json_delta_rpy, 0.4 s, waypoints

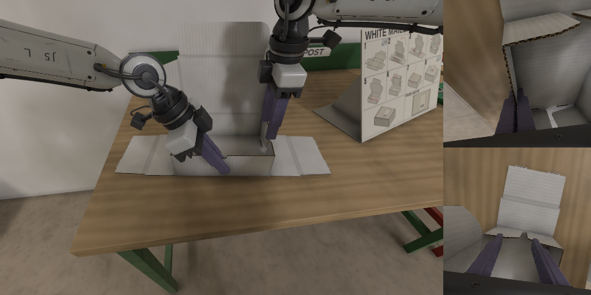R 524 -119 88, 3 1 -100, -100 -3 -3, 58. L 431 -5 35, 0 -50 -87, 100 0 0, 3. Base. Head 0 45. Camera 150 0 383, 71 0 -71, 0 -100 0

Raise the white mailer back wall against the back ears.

{"right": {"position": {"x": -8.2, "y": -0.9, "z": -15.9}, "rotation": {"roll": -0.1, "pitch": 1.5, "yaw": -0.1}}, "left": {"position": {"x": 3.1, "y": 0.0, "z": -2.4}, "rotation": {"roll": 0.0, "pitch": -0.1, "yaw": 0.8}, "grip": 0.00}, "base": {"forward": 0.1, "left": 0.0, "turn_left": 0.0}, "head": {"pan": -0.1, "tilt": -0.1}}
